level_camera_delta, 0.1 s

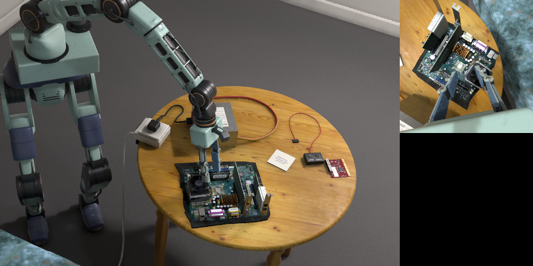R 156 1435 1305, 18 96 -20, -55 -7 -83, 51. Camera 1548, 6 70 72, 100 -8 0

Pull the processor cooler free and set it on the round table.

R483500491517543498533
